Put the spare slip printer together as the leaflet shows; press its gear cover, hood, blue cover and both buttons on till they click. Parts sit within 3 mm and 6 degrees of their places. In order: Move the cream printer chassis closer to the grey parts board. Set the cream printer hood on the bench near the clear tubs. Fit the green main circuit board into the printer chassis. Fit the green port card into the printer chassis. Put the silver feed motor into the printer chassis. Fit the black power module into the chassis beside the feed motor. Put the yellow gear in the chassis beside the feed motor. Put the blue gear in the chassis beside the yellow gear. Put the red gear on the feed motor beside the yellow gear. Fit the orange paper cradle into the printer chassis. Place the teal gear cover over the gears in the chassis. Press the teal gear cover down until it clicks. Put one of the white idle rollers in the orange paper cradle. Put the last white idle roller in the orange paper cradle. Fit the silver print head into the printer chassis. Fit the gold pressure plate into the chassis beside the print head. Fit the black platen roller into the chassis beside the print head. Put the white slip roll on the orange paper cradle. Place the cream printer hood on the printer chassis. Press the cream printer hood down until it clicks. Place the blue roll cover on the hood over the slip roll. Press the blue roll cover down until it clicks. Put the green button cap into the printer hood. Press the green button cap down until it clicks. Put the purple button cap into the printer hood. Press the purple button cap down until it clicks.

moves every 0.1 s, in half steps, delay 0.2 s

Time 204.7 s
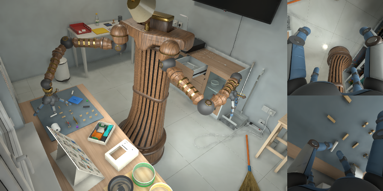C538 R322802575498600500555501416026t500474679i645500658m500520679r354500658e347683664 L686765568500600500522500402196t500610679i610500679m500390679r390500679e613709497

R501502504500490500500t500499500
R501502504500492500500t500503499i499500501m500496498r501500501
R502502502500492500500t500503500i501500500m500501500r499500500
R501504504500492500500t500501500i500500501m500498499r500500501
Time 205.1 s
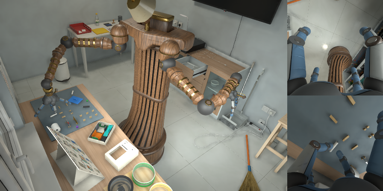C538 R323803575499600499562500421022t500478678i645500658m500519679r354500658e347683665 L686765568500600500522500402196t500610679i610500679m500390679r390500679e613709497

R501504504500494500500t500498501i501500500m500503501r500500499
R502506502t500501500m500499500r500499500
R502506502t500504498i497500502m500495497r504500503
R500506502t500505498i492500506m500494497r507500506
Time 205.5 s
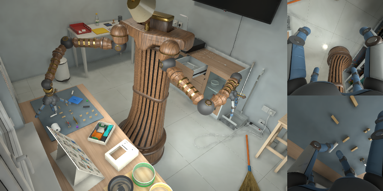C538 R323804575499600499566500425019t500479678i645500658m500518678r355500658e347684665 L686765568500600500522500402196t500610679i610500679m500390679r390500679e613709497

R500504502t500499501i501500499m500503501r499500499
R502504502m500505503
hold
R500500502
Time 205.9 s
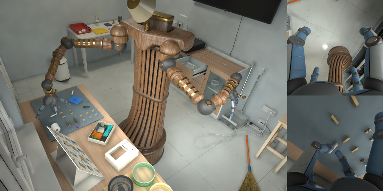C538 R323805575499600499566500425014t500482678i643500660m500516677r357500660e347685665 L686765568500600500522500402196t500610679i610500679m500390679r390500679e613709497

hold
hold
R502514502498494500500
R501530504498490500500
R501530504500492500500
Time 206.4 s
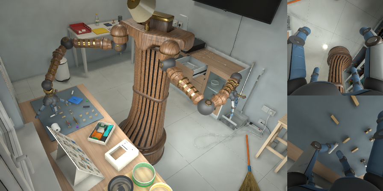C538 R323806575499600499566500425019t500480679i646500658m500519679r354500657e347685665 L686765568500600500522500402196t500610679i610500679m500390679r390500679e613709497

R502520502
R502510502
Rt500502500m500497500
R500504502t500504500m500495500
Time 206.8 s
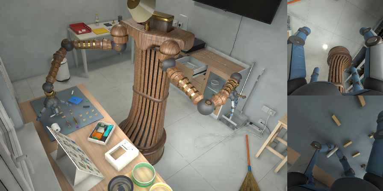C538 R323811576499600499570500428019t500481679i646500658m500519679r354500657e347689664 L686765568500600500522500402196t500610679i610500679m500390679r390500679e613709497

Rt500505500
Rt500505500m500495500
Rt500505500m500495500
Rt500505500m500495500
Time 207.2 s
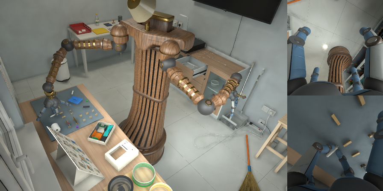C538 R323811575499600499570500428011t500485679i646500658m500515679r354500657e347689664 L686765568499600500522500402196t500610679i610500679m500390679r390500679e613709497

Rt500501499m500498499
Rt500503497i498500502m500494496r502500502
Rt500505496i493500506m500492494r508500506
Ri492500506m500492496
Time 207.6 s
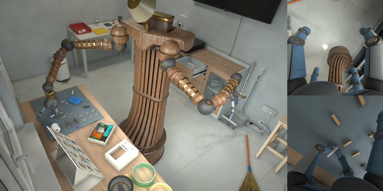C538 R323811575499600499570500428007t500487679i646500658m500514679r354500657e347689664 L686765568499600500522500402196t500610679i610500679m500390679r390500679e613709497

R499502504i492500506r508500506
R499498504t500504498i492500506r508500506
R499492504i492500505r508500505e499492494
R500484502i492500505r508500505e500484500
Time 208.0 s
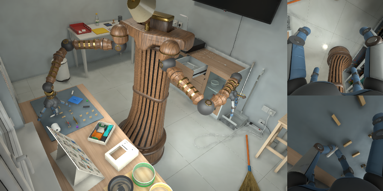C538 R323811576499600499570500428006t500487678i636500665m500513679r364500665e347689665 L686765568500600500522500402196t500610679i610500679m500390679r390500679e613709497

R500478500i492500505r507500505e500482500
R502478502e500490502
R502482502i494500504r506500504e500496502
Ri495500503r506500503e500498500
